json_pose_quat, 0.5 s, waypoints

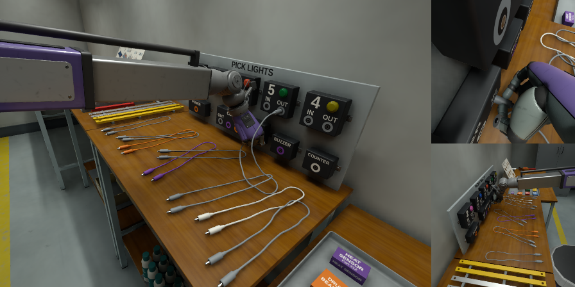R 878 -43 53, 46 32 -83, -3 -93 -37, 0, tips 16 36 105, 19 60 103, 7 32 70, -8 29 64, -18 31 56. Base. Camera 311 -461 390, 61 65 -46, 75 -66 6
{"arm": {"position": [0.878, -0.043, 0.053], "rotation": [0.182, -0.954, 0.059, -0.230], "gripper": 0.000, "thumb": [0.016, 0.036, 0.105], "index": [0.019, 0.060, 0.103], "middle": [0.007, 0.032, 0.070], "ring": [-0.008, 0.029, 0.064], "little": [-0.018, 0.031, 0.056]}, "base": [0.000, 0.000, 0.000]}

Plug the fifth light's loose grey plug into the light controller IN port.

{"arm": {"position": [0.879, -0.042, 0.053], "rotation": [0.182, -0.954, 0.059, -0.231], "gripper": 0.007, "thumb": [0.018, 0.030, 0.104], "index": [0.018, 0.067, 0.106], "middle": [0.007, 0.034, 0.079], "ring": [-0.008, 0.029, 0.069], "little": [-0.018, 0.031, 0.062]}}
